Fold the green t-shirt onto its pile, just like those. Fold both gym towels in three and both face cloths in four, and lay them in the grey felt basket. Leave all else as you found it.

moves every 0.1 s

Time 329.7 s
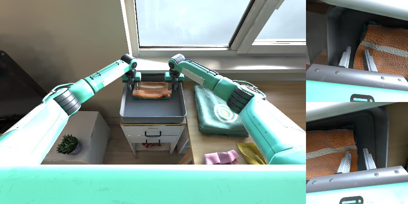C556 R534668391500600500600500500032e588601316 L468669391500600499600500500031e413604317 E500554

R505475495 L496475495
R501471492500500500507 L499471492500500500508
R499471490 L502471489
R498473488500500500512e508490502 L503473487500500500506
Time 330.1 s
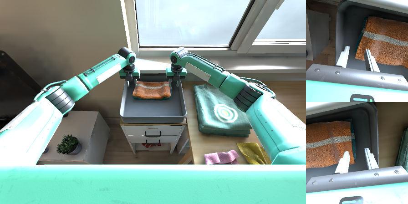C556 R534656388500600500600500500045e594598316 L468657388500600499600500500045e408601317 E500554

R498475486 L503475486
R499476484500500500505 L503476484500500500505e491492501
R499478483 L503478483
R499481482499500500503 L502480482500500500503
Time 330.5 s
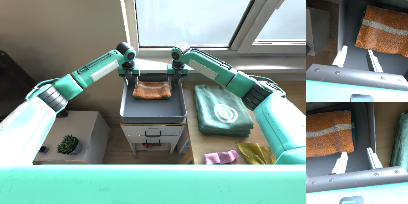C556 R534646381500600500600500500053e599595315 L469647381500600500600500500053e403598316 E500554

R500483482 L502482482
R500484481500500500503 L502484480500500500503
R500485478 L502486478
R501486476 L501487477
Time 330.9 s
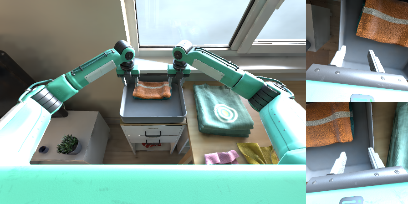C556 R534640372500600500600500500056e604594313 L470640372500600500600500500056e399598314 E500554

R500487476 L501487476
R500489476500500500504 L501489476499500500504
R500491478e508497497 L501491478e493497498
R500493481 L501493480e492493499
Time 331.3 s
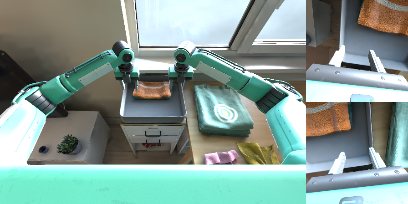C556 R534636363500600500600500500060e609593311 L470636364500600500600500500060e395598313 E500554

R500495484 L500495484
R500497487 L500497488
R501498492 L501498492500500500500e498496501
R500499496 L501499495e497493502
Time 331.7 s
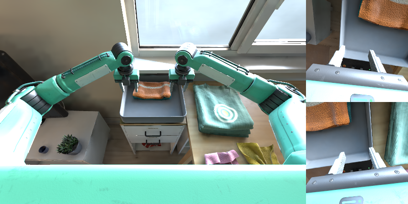C556 R534634358500600500600500500060e612593309 L470635358499600500600501500060e392596312 E500554

R500499498
hold
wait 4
R499499499
hold
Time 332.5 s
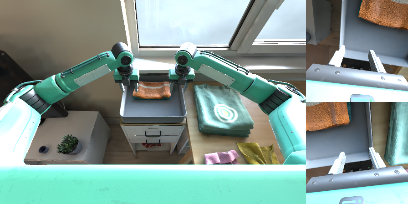C556 R534634358500600500600500500060e612593309 L470635358499600499600501500060e391595312 E500554

hold
hold
R499500505500500500494 L500500505500500500494
R497502514500500500478 L500502513500500500478
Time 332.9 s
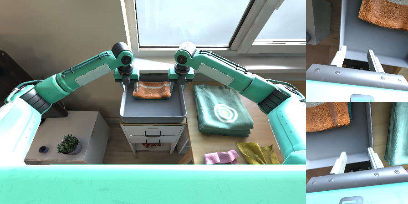C556 R533635360500600500600500499043e611593310 L470635360499600499600501500043e392595313 E500554

R494507525 L500507525
R491512534500500500484 L501512535501500500484
R491518538 L502517539
R492522537500500500489 L501521538500500500489
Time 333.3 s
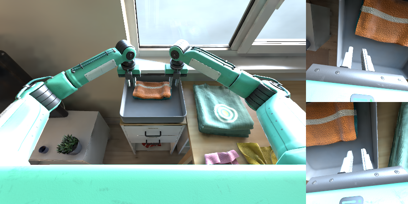C556 R530640373500600499600500499022e602594314 L471640373499600499600501500022e399595316 E500554

R494525532 L501524533
R495528528501499500495 L501527529501500499496
R496532525 L500532525
R497536521501500500495 L500536521501500500495
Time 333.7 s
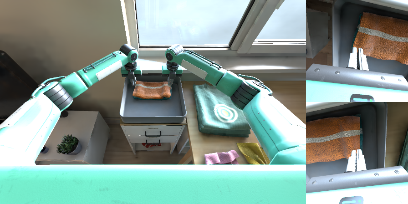C556 R528655388500600499600500500000e590596318 L471655388500600499600500500000e408597318 E500554

R499538514e478508502 L500538514e519509502
R500536508 L501536508e516509500
R500526503 L501526503e512508499
R500516499 L500515500
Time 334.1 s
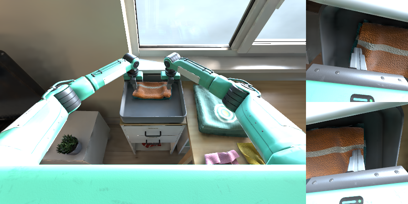C556 R528669391500600499600500500000e584600318 L471669391500600499600500500000e414601318 E500554

R500507498 L500505499
hold
hold
L500500499
R499502499 L500503499
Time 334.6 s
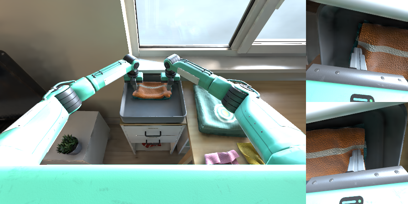C556 R528670391500600500600500500000e583601318 L471670392500600500600500500000e415601318 E500554

R499503499500501500500 L501505499501500500500
L501504499
hold
L500500499
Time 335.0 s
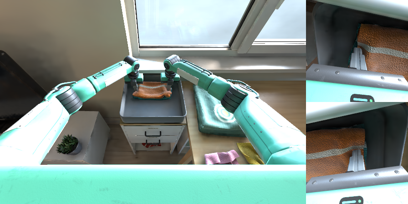C556 R528671391500600500600500499000e583601318 L471672392500600501600500500000e415602318 E500554

L500501499
hold
R500500499
R501501499 L498499499
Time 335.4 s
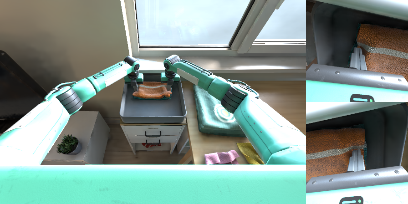C556 R528671391500600500600500499000e583601318 L471672392500600501600500500000e415602318 E500554

R503500499 L497500499
R504500499 L496500499
R505500499 L495500499
R506501499 L495500499
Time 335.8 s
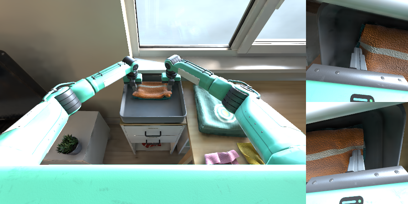C556 R529671391500600500600500499000e584601317 L469673391500600501600500500000e414603318 E500554

R506500499 L496500499
R505500499 L497499499
R504500499 L497499499
L498500499
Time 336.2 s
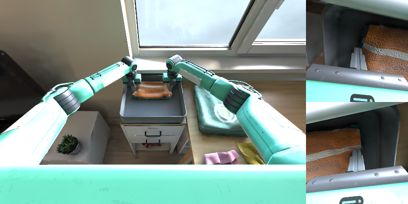C556 R531671391500600500600500499000e585601317 L468673391500600501600500500000e413603317 E500554

R501500499 L499501499
hold
hold
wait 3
R501495499 L500495499
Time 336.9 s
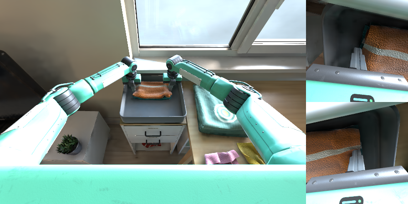C556 R531671391500600500600500499000e585601317 L468674391500600501600500500000e413603317 E500554

R501490499 L499489499
R501482499501499500500 L499481499
R501475497501499500510 L499473498499500500510
R502468491500500500508 L500466491499500500508
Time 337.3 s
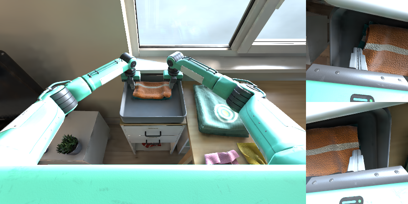C556 R531666391500600500600500500000e588599317 L467668391500600500600500500000e411600318 E500554

R502465484500500500511 L501463484500500500507
R501465475 L501463476
R501468468500500500509e523493495 L501465470500500500515e480491496
R501472466e521494494 L502470468
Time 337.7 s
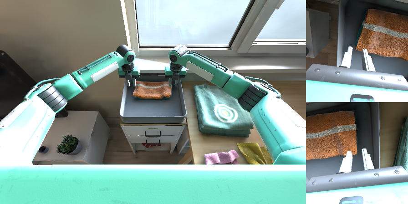C556 R532650381500600501600500500026e598596315 L468650382500600501600500500025e401597316 E500554

R502476467499500500508e518497493 L503475467499500500508
R502479466e517498493 L503479465
R502481465500500500509e517498492 L503480463499500500509
R501482462 L503482461
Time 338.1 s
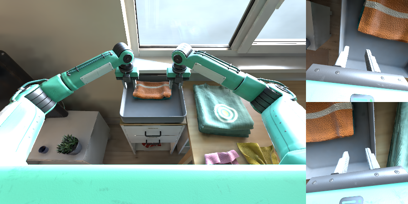C556 R533640366500600501600500500043e607595311 L469640367500600500600500500042e394595313 E500554

R501485461499500500505 L503485460500500500506
R502489464 L503489463
R502492470 L503492469
R501495479 L502496478e495498498
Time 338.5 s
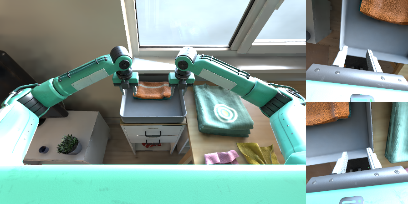C556 R533635353500600501600500500048e613596307 L470635353500600501600500500048e389597310 E500554

R500497487 L502498486e495494500
R500499493 L501499493e498496501
R500500497500500500503 L500499497499500500503
hold
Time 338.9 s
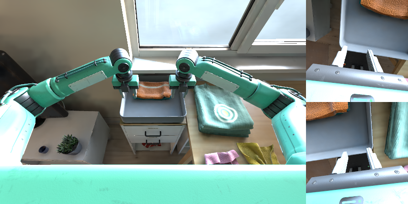C556 R533634348500600501600500500049e615596306 L471634348500600500600500500051e387595310 E500554

hold
hold
R500499499
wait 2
B500498500
B499494500
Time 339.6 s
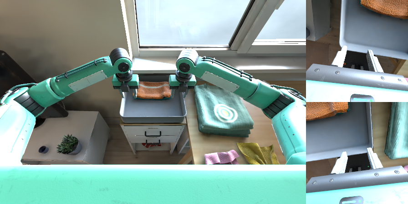C556 R533634348500600501600500500051e615596306 L471634348500600499600500500051e388595310 E500554

B497487500
B494479500
B493472500
B492466500
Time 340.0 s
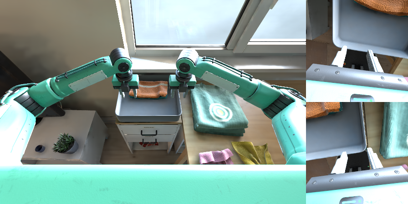C556 R533634348500600501600500500051e615596306 L471634348500600499600500500051e388595310 E500554

B490461500
B489455500
B488450500
B487445500
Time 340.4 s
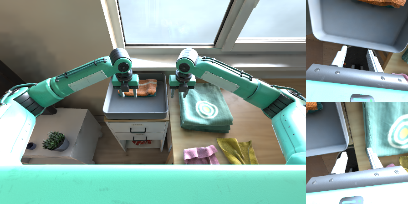C556 R533634348500600501600500500051e615596306 L471634348500600499600500500051e388595310 E500554

B485441500
B484438500
B484436500
B484434500
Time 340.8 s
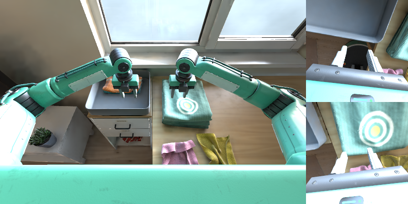C556 R533634348500600501600500500051e615596306 L471634348500600500600500500051e388595310 E500554

B484432500
B484432500
B483432500
B483434500
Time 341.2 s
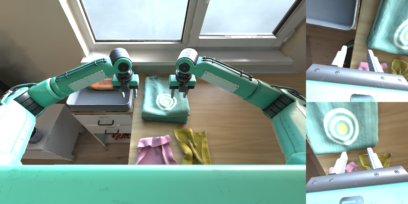C556 R533634348500600501600500500051e614596306 L470634348500600499600500500051e387595310 E500554

B484436500
B485438500
B486440500
B486445500
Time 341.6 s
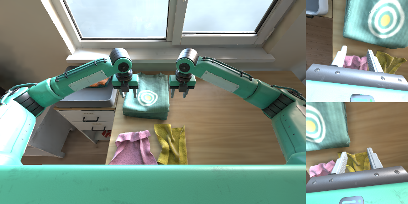C556 R533634348500600501600500500051e618596306 L470634348500600500600500500051e391595309 E500554

B487449500
B489454500
B490460500
B492466500
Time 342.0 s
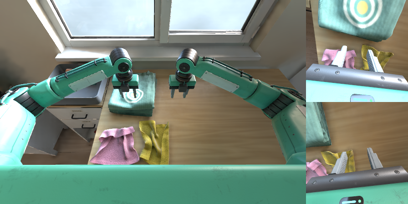C556 R533634348500600501600500500051e614596306 L470634348500600500600500500051e387595310 E500554

B493472500
B495478500
B496485500
B498493500
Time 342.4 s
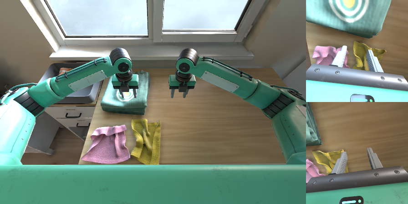C556 R533634348500600501600500500051e614596306 L470634348500600500600500500051e387595310 E500554

hold
hold
hold
hold
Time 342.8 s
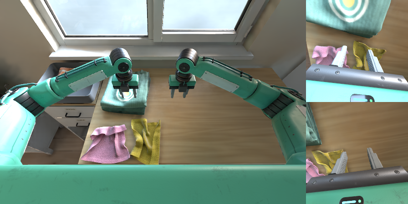C556 R533634348500600501600500500051e615596306 L471634348500600499600500500051e388595310 E500554

hold
R500499498500499500500 L500499498500501500500
R498500498500498500500 L499500498500502500500
R497501498500496500500 L499502498500504500500
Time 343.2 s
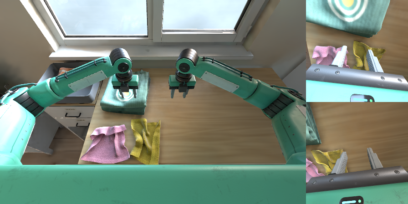C556 R533634348500600501600500501051e614596306 L470634348500600499600500499051e387595310 E500554

R497502497500494500500 L500503497500506500500
R497503496500492500500 L500503496500508500500
R496505495500490500500 L500504495500510500500
R495506494500488500500 L500505495500512500500
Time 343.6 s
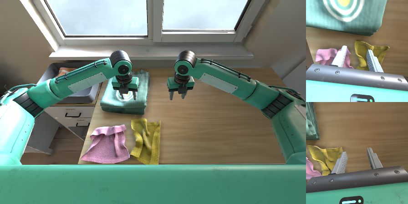C556 R531636346500600500599500514051e614596306 L470636347500600499599500486051e387595309 E500554

R494506494500486500497 L500506494500514500497
R493506493500485500500 L500507493500515500500
R492507493500484500500 L500507493500516500500
R492508493500483500500 L500507493501517500500
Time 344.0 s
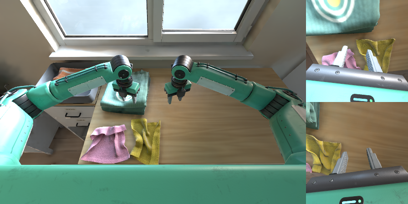C556 R528640344500600500593500536048e613597307 L470639344500600499593500464048e386595308 E500554

R493508493500483500500 L501508492501517500500
R493507493500483500500 L501508492500517500500
R493507493500484500500 L500507493500517500500
R492507493500484500500 L500507493500516500500
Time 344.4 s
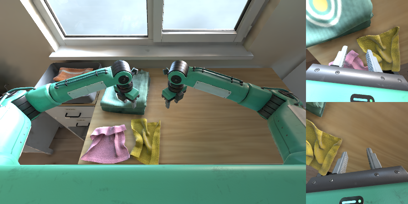C556 R525643341500600500581500559048e611598308 L471643341500600500580500440048e384596307 E500554

R492508492500483500500 L500508493500516500500
R493507492500483500500 L500508493500517500500
R493507493500484500500 L500507493500517500500
R493507493500484500500 L500507492500517501500
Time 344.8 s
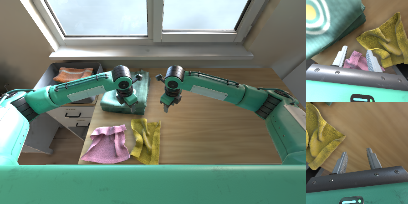C556 R522647338500600500563500578048e609598308 L470647339500600500562500422048e383596307 E500554

R493508493500483501497 L500507493500517501497
R493508493500483501500e496498503 L500507493500516500500
R493507493500484500500 L500507493500516500500
R492507493500484500500 L500508493500517500500
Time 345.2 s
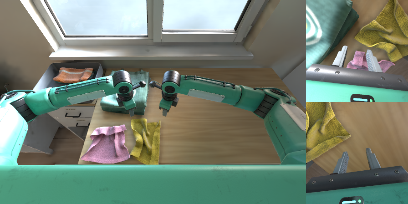C556 R519650336500600500543500590045e607598309 L470650336500600500543500410048e383596306 E500554

R492507493500484500500 L500508493500517500500e498497500
R493507493500484500500 L501507493500515500500
R494506493500485500500 L501506493500514500500
R495506494500487500500 L501505494500513500500
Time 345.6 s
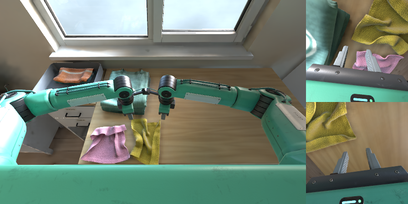C556 R515654333500600500517501599045e605599311 L471654333500600500516500401045e382596306 E500554

R496505495500489500500 L500504495500511500500
R496503496501492500500 L500504496500509500500
R497502497501494500500 L500503497500507500500
R498501497500496500500 L500501498500504500500
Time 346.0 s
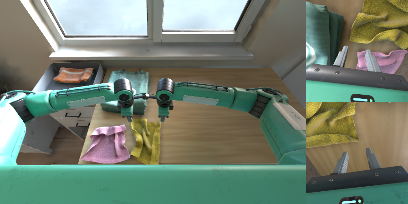C556 R513656331500600500503500600045e604599311 L471656331500600500502500400045e382596306 E500554

R499500498500497500500 L500500498501502500500
R500500499
L500500499500500500500
hold
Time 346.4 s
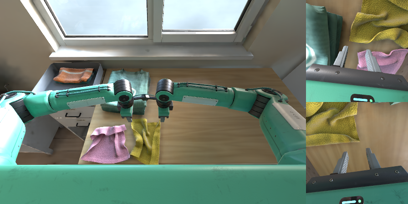C556 R513657331500600500500500600045e604599311 L470657331500600500500500400045e381596305 E500554

hold
R497501496500500503500 L503503499
R492503492500500506497 L506508498500500500497
R487506489500500510500 L509515498
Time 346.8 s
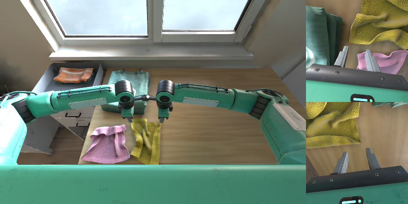C556 R511658330496600500500500600042e604601310 L472659331500600500500500400042e383597306 E500554

R483510487500500514500 L510521498
R483513489500500515500 L508524499
R483514493500500515500 L505525499
R483516495500500515500 L501524499
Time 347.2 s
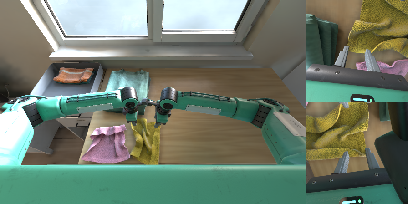C556 R503663326474597500500500600042e608608304 L475669331500600500500500400042e386602305 E500554

R486518497500500513500 L497520499
R491515499500500507500 L492511500
R495510499500500503500 L489504499
R497505499 L493501499
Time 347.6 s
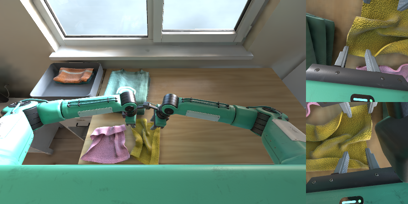C556 R499670325462593500500500600042e608613299 L472676331500600500500500400042e385604303 E500554

hold
L500499499
R501499499
hold
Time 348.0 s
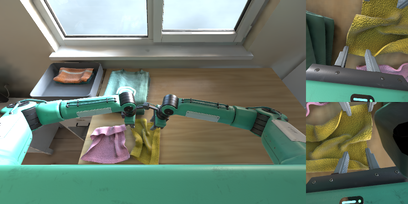C556 R499671325462593500500500600042e608613299 L471676331500600500500500400042e384604303 E500554

hold
L500499500
hold
L500499500
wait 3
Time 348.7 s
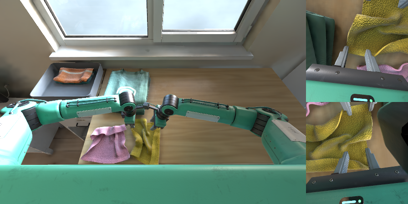C556 R499671325462593500500500600042e608613299 L471676331500600500500500400042e384604303 E500554

L500501499
L499503498
L500506498
L500507499
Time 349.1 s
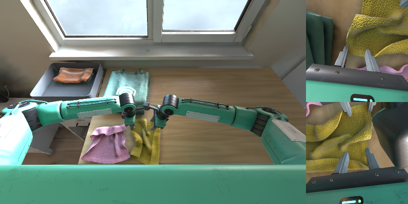C556 R499671325462593500500500600042e608613299 L471678331500600500500500400042e384605302 E500554

L500507500
L500506500
hold
L500504500
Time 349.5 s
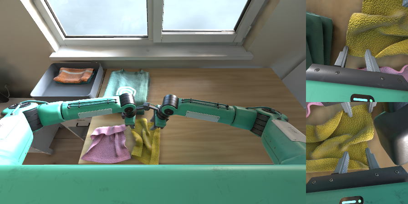C556 R499671325462593500500500600042e608614299 L471678331500600500500500400042e385605303 E500554

L500503499500500500500
L500503499500500500490
L500502500501500500490
L500502500501500500490
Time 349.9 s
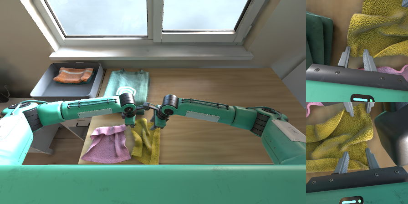C556 R499671325462593500500500600042e608613299 L471678331500600500500500400032e385605302 E500554

L500502499500500500503
L500502499500500500494
L500502499500501500490
hold
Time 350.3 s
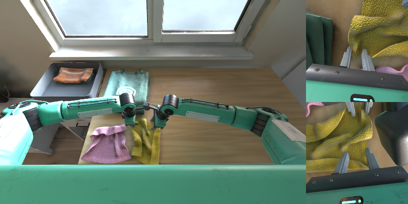C556 R499670325462593500500500600042e608613299 L471678331500600499499499400025e385605302 E500554

L500502499501500500503
L500502499501500500494
L500503498500500500490
hold
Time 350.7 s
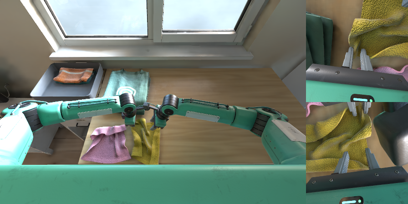C556 R499670325462593500500500600042e608613299 L471678331500600500499500400018e385605302 E500554

L500502499500500500503
L500502499500500500494
hold
hold
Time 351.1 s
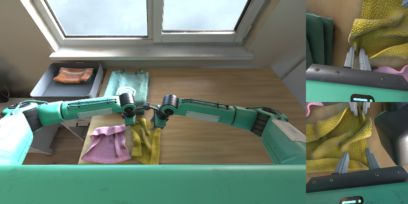C556 R499671325462593500500500600042e608613299 L471678331500600500500500400013e385605302 E500554

hold
L500503498500500500493
L500503498500500500493
L500502498
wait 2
L500503498500500500490
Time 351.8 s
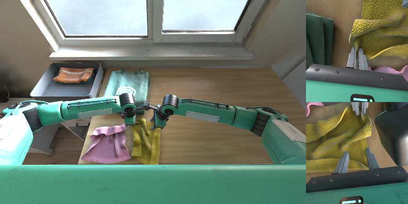C556 R499671325462593500500500600042e608613299 L471678331500600500500500400005e385605302 E500554

hold
hold
hold
L500502498
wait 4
R500501499
R500503500500500500495
